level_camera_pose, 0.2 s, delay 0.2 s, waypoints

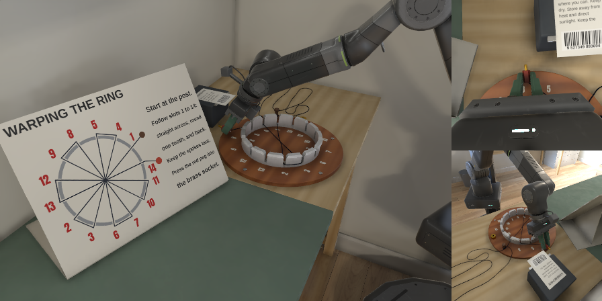R 11 564 956, -42 89 19, 41 0 91, 15. Camera 598, 1 56 83, 100 -1 0
R503641489458589519541500591015

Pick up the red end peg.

R503636482457589518540500592000
